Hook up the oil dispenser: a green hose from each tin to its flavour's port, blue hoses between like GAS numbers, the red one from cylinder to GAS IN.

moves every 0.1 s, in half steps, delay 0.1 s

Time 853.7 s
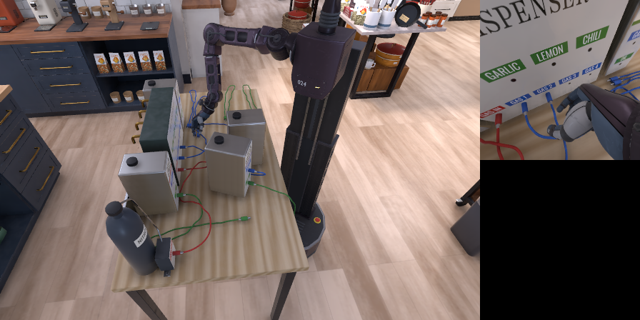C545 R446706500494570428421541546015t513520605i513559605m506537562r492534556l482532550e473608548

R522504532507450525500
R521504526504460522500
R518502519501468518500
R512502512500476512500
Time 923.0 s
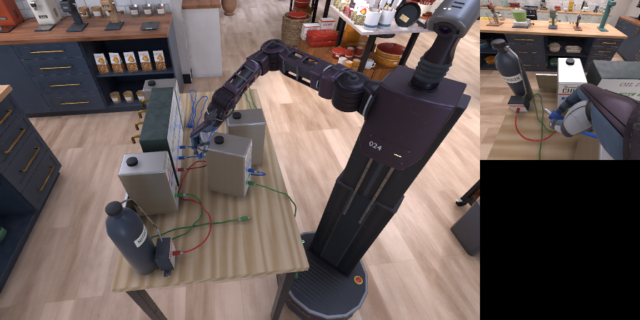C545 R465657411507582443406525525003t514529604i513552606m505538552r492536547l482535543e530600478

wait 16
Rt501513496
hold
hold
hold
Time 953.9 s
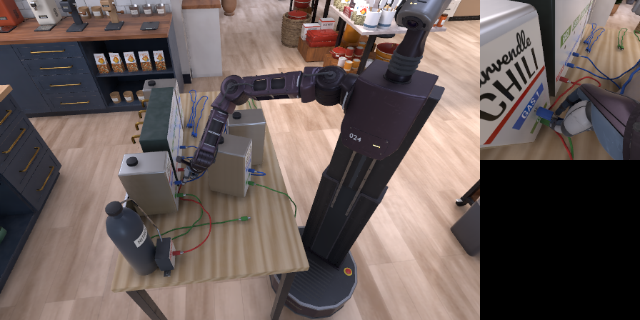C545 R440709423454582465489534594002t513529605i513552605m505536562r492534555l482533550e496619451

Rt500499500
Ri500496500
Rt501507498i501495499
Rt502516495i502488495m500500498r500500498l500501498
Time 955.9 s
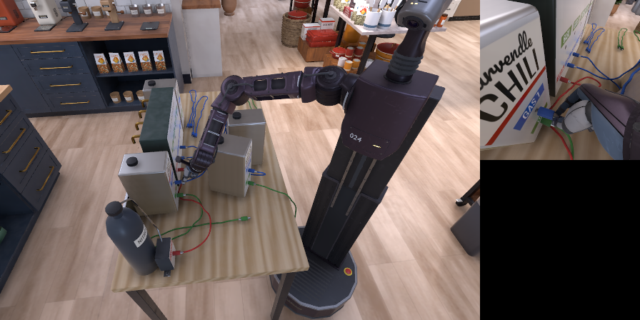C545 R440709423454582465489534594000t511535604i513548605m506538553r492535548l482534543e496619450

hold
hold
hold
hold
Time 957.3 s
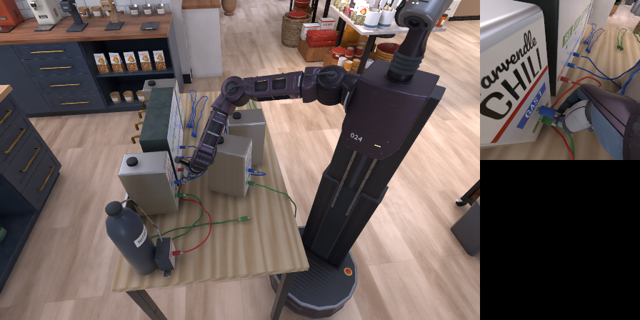C545 R440709422455582466490533594000t510538602i514547604m506538552r491536547l482535543e496620449

R477494488
R475496486
R477496486
R477496486
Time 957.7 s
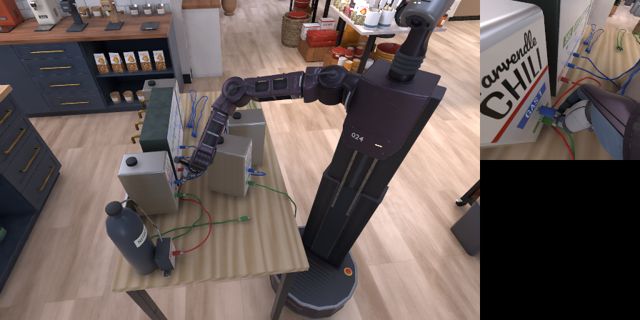C545 R439708422455583466490533594000t509539602i513547604m506538552r491536547l482535543e496620448

hold
hold
R483500485
R486502482
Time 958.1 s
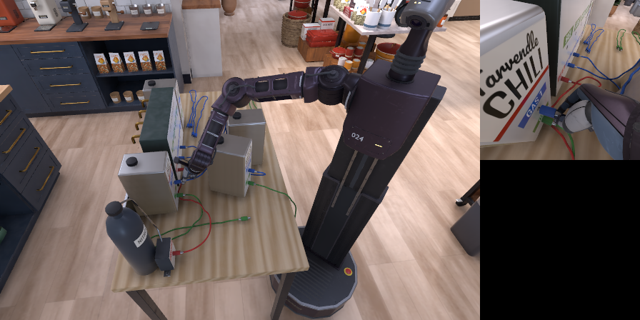C545 R439708422455583466491533594000t510539602i513548605m506538552r491536547l482535543e496621448

R484502483
R483500487t506522487
R482494491
R480494492
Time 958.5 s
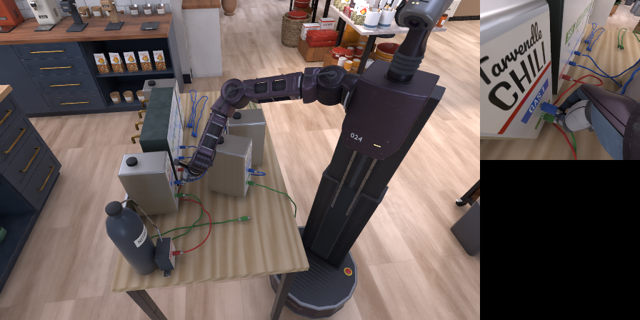C545 R439710420455583466490533594000t510543600i514546604m506538552r491536547l482535543e495621447

R478494492t506519489i505475486
R478494490
R478494490
R478494490
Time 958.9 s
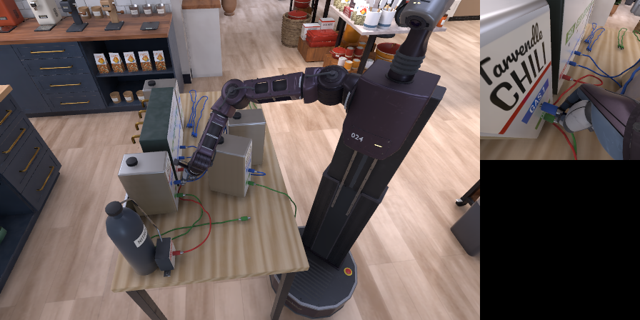C545 R439709420455583466490533594000t509543600i514546604m506538552r491536547l482535543e495621446

hold
hold
hold
R492496500t507514492i504478488m500499501l500500501
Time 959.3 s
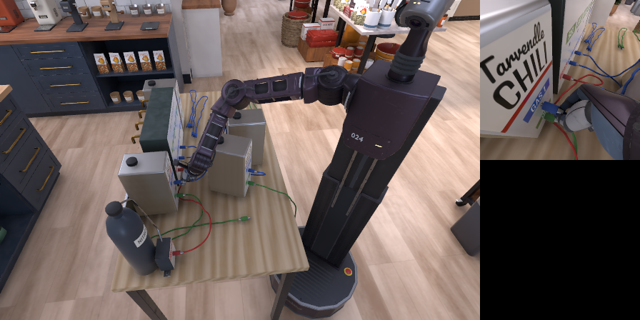C545 R439710420455583466490533594000t508544600i514546604m506538552r491536547l482535543e495621446

R503500506t506500500i502491496m500500502r500500502l501499503
R503502507t505483504i499507501m500497506r500499503l501498506
R501500506500500502500t504477505i498513502m500499509r500499505l500499504
Rt505478504i498515502r500499504
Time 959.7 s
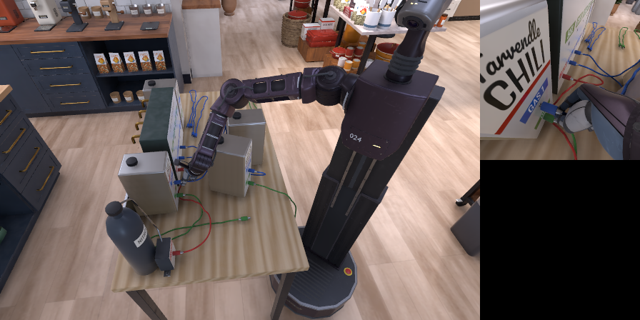C545 R439710421455582465490534594000t508541601i514545604m506537554r491535549l482534545e496621448

Rt502488502i499512501r500499504l500500501
Rt500496500i499505500r500500502l500500502
Ri500499500r500500502
Rr500500502l501500503
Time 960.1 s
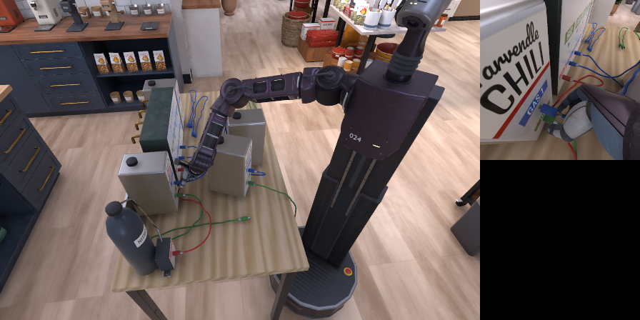C545 R439710421454582466490534594016t513521605i512561606m506537562r491534554l482533548e496621448

hold
R504498499l501499502
hold
R504498501
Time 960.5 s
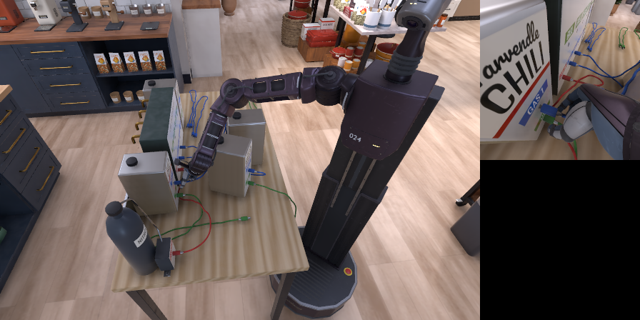C545 R439710421454582466490534594014t512521604i513558606m506537562r491534556l482533551e496621448

R507494505
R510492508
R510492508
R507494507l500500499
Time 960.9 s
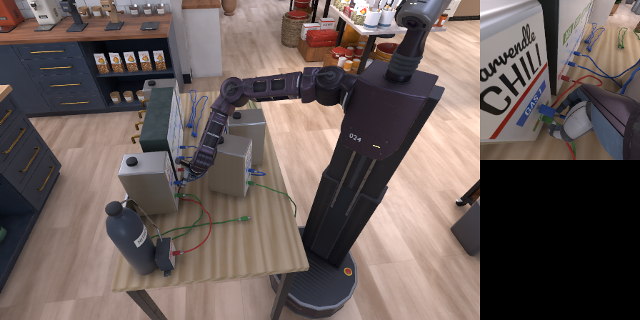C545 R440709422454582466490534594014t512521604i513558606m506537562r491534556l482532551e496620450

R505496503
hold
hold
Rt500504500i500494500
hold
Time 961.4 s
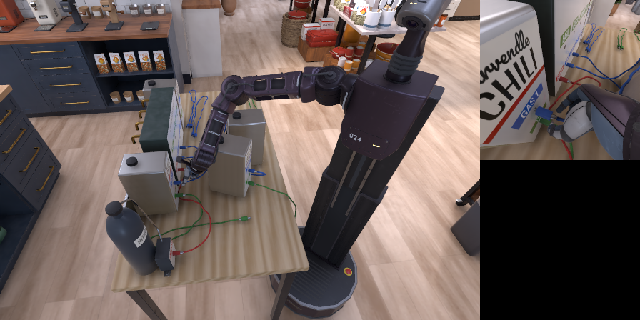C545 R441709423454582466490534594014t512521604i513558606m506537562r491534556l482532550e496619451

Rt500504500i500494500
Rt500504500i501493500
Ri501494500
Rt500504500i501493500
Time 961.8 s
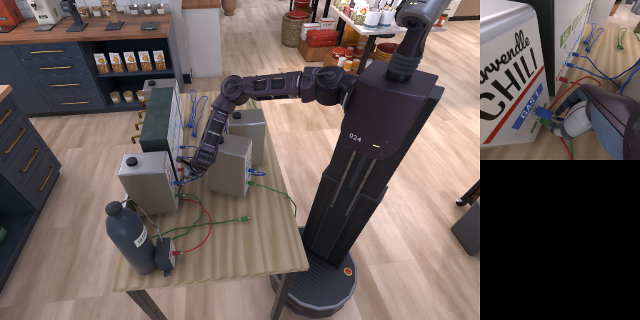C545 R440709423454582466490534594006t512525604i513552606m506537562r491534556l482532550e496619451

Rt500504500i501493499
Rt500504500i500498499
Rt500502500
Rt501511496i502486495r500500499l500501499
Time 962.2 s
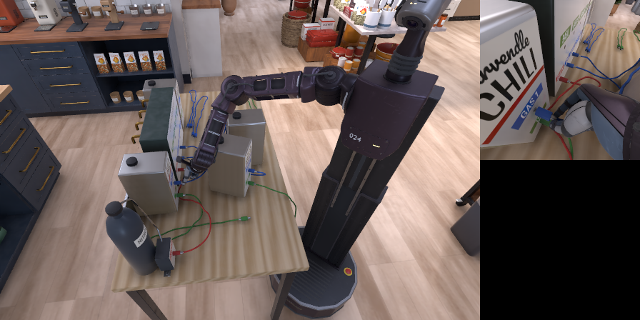C545 R441709423454582466490534594000t512528605i514546606m506537562r491534556l482532550e496620451

Rt503521491i505475489m500500497r500500497l501500498
Rt504529485i507467482
Rl501500498
R500498498m500500497r500500498l501500498
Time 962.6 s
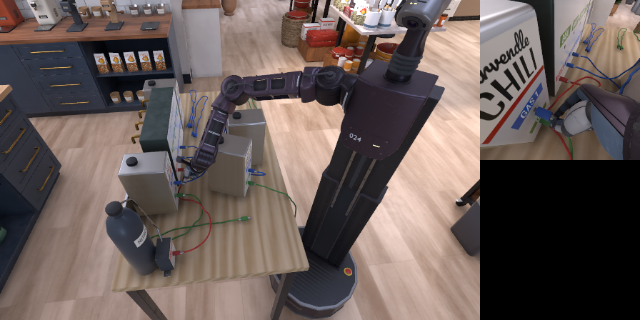C545 R441709423454582466490534594000t513530604i514544606m506537560r491534553l483533549e496620451

R495498497i507469481r500500498
Rt503527487i506471484m500500497r500500498l500500498
R495498497500500502500t504529485i507469481m500500497r500500498l500500498
Rt504530485i507468481r500500498l500500498
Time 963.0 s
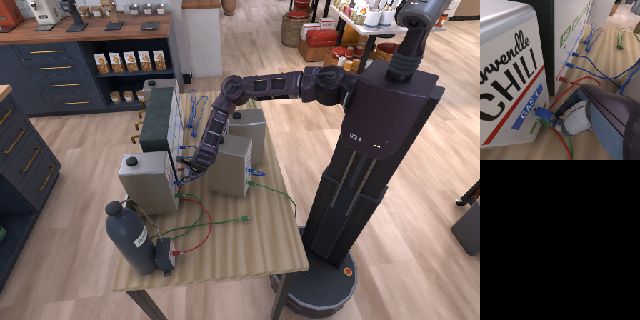C545 R441709423454582466490534594000t513530604i514544606m506537557r492534551l483533547e496620451

Rm500500498r500500498l500500498
Rm500501498r500501498
hold
R493500495
R489500494
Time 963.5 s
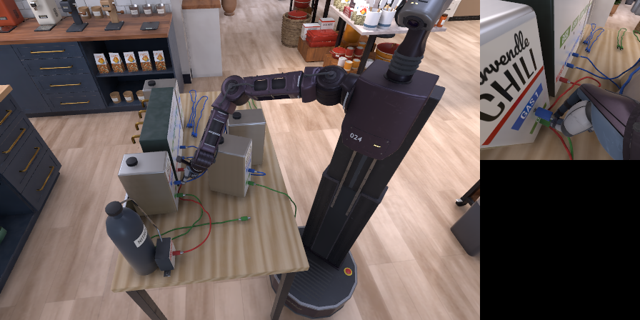C545 R440709423454582466490533594000t513530604i514544606m506538553r492534548l482533544e496620451

R486500492i507468480r500501499l500501499
R486498492
R484498493
R482498491
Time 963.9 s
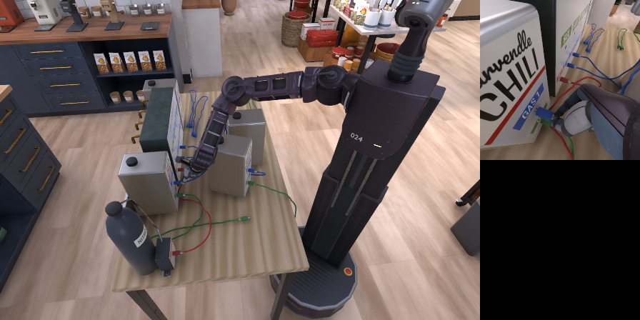C545 R440709423454582466490533594000t512531604i514545606m506538553r492535548l482534543e496620450

R480498492
R480498490
R481498487
R481496485
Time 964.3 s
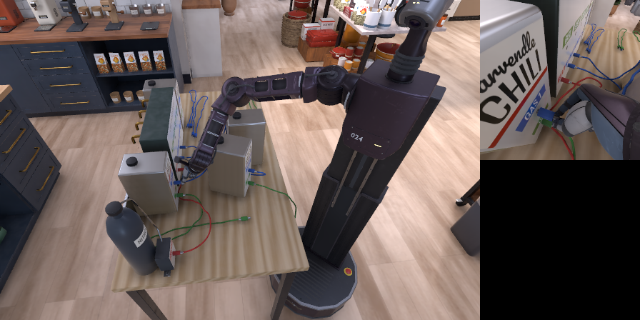C545 R439709423454582466490533594000t509532603i514545606m506538553r492535548l482534543e496621449

hold
hold
hold
hold
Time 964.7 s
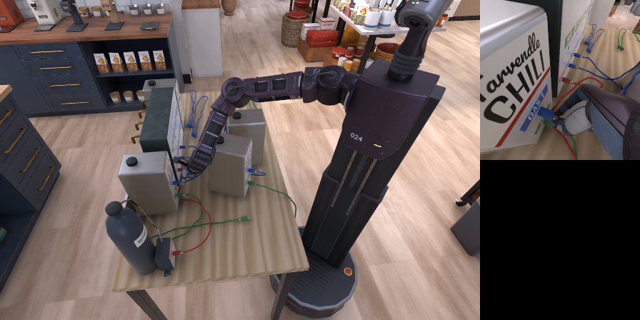C545 R438709422454582466490533594000t509532603i513546606m506538553r492535548l482534543e496621448

R495498493
R504498497
R510498498
R516498501
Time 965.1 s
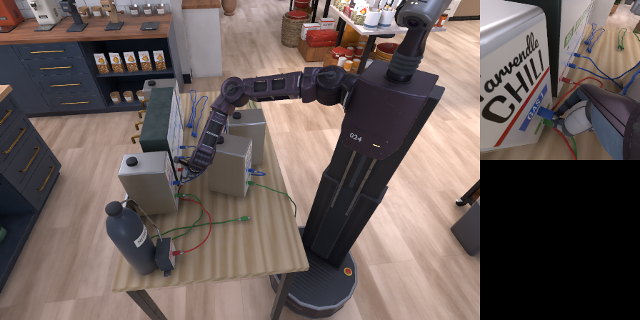C545 R438709422453582466490533594000t509532603i514546606m506538553r492535548l482534543e496620449

R512498500
R506496499
R502496498
R499496496i507467480r500501499l500501500
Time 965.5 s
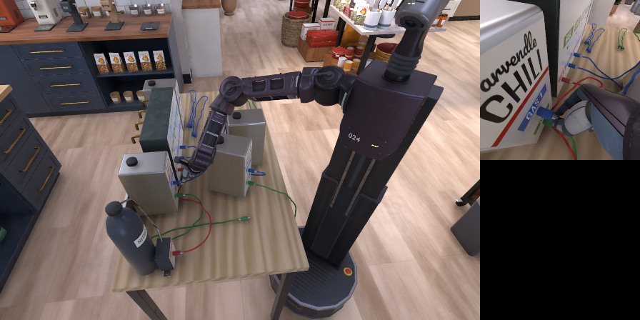C545 R439709423453582466490533594000t510532603i514545606m506538553r492535548l482534543e496620450

Rt505519492i504477488m500499502r500500501l500500501
R502496498t504502499i501497497m500500505r500499505l501499504
R504498499t503489501i499511499m500499509l500499504
R506498501t503487501i499514499r500499506
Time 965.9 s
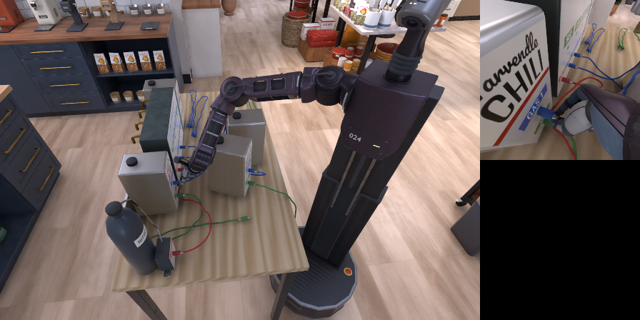C545 R439709422454582466490533594000t511532603i514547606m506537556r492535550l482533545e496620449

Rt502486501i499514499
R507496503t500494501i499508500r500499503l500500501
R509494502i500501500l500500501
R511486502t500501500
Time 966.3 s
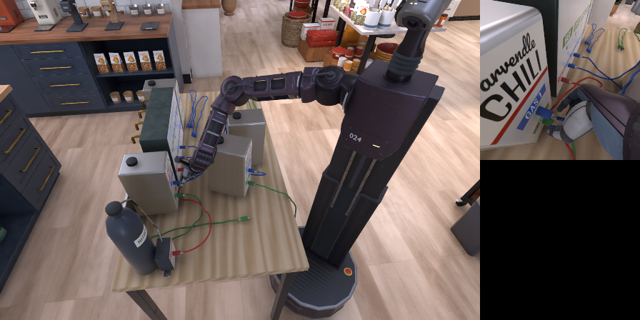C545 R439708423453582466490533594018t513519605i513561605m506537562r492534555l482533548e496620450

R515474501500496500500l501500502
R520460500498490500500
R527444493498482498500
R531428482498474498500
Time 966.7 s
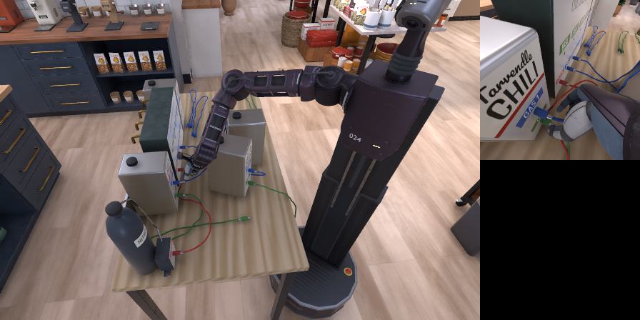C545 R442702423455581463485534593015t513520605i513559605m506537562r492533555l482533549e497617455

R535418471498466498500
R540412466498458498500
R545408469498454500500
R548408476499452504500
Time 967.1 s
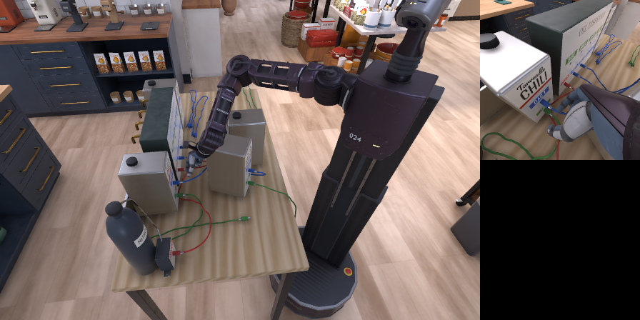C545 R450686417467581452463535586015t513520604i513559605m506537562r492533555l482533550e501609466

R553410488499454506500
R557412497500454508500
R552424504500460508500
R544438508498468509500e551490555
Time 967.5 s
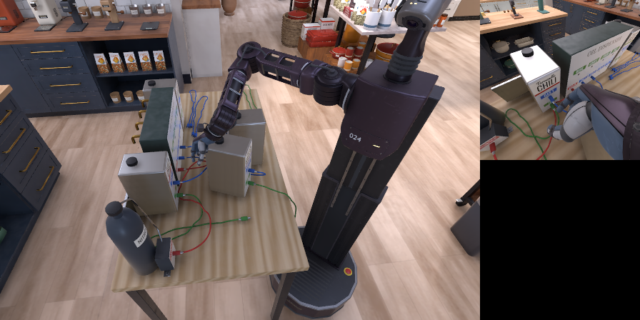C545 R461668415479580443436533570015t513520604i513559605m506537562r492533555l482533550e510603479

R532454506497476507500e542498539
R523470502499484504500e530500527
R512486498
hold
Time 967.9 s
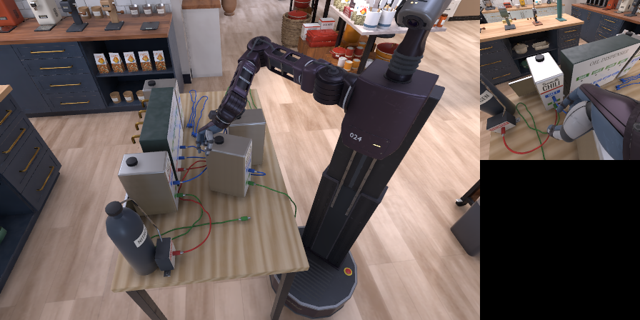C545 R467659417484579440425530559015t513520604i513559605m506537562r492533555l482533550e518601488

hold
hold
hold
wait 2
R501500496
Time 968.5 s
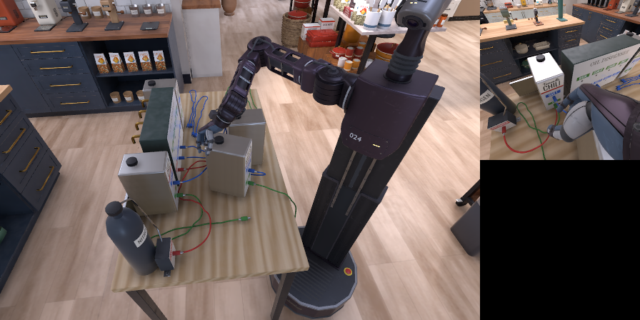C545 R467659416485578440425531559015t513520604i513559605m506537562r492533555l482533550e519601488

hold
hold
hold
B499499500
B496495500
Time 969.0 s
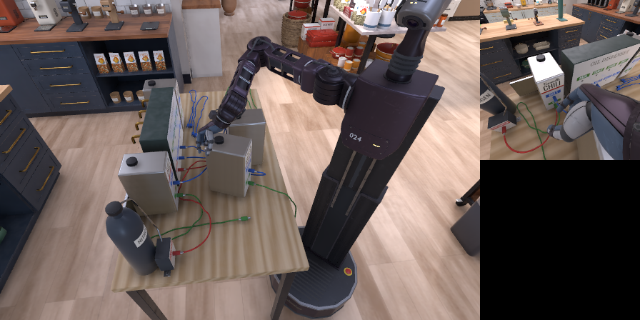C545 R467659416485578440425531559015t513520604i513559605m506537562r492533555l482533550e519601488

B491489500
B487482500
B483477500
B478471500
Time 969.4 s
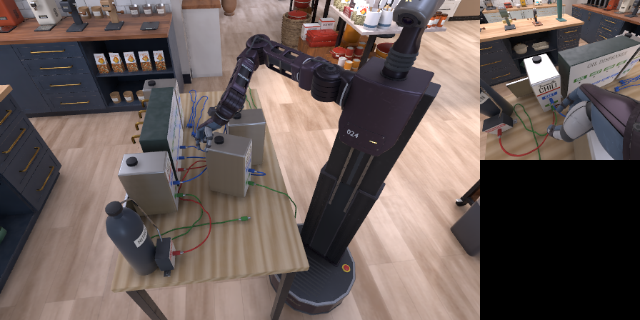C545 R465659422485579440425530559015t513520604i513559605m506537562r492533555l482533550e517601493

B474466500
B470462499
B467458499
B464453500
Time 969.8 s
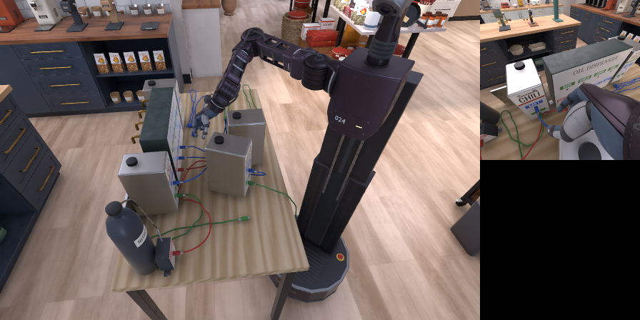C545 R460659441485579440425531559015t513520604i513559605m506537562r492533555l482533550e513601510

B462450500
B459448500
B457445499
B456443499
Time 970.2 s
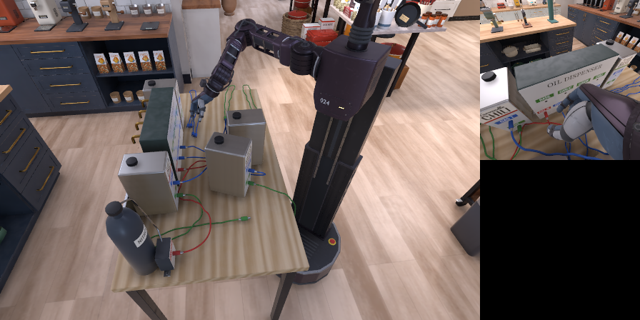C545 R454659468485579440425531559015t513520604i513559605m506537562r492533555l482533550e507601536

B457443500
B456443500
B456443500
B457444499
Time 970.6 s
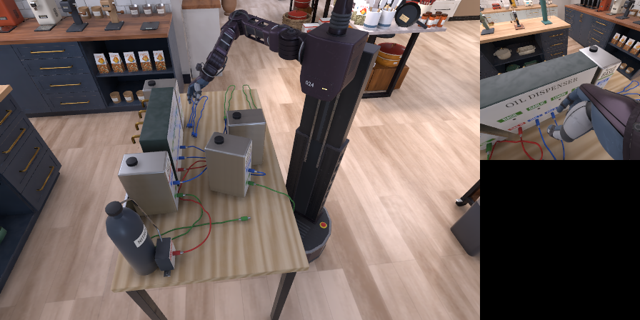C545 R447659499485578440425531559015t513520604i513559605m506537562r492533555l482533550e499601567

B458445499
B460448500
B462451500
B464454500
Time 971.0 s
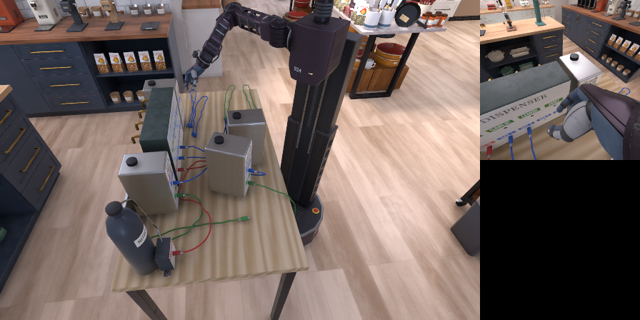C545 R440659528484578440426531559015t513520604i513559605m506537562r492533555l482533550e492601596

B467457500
B471462500
B473466499
B478471499
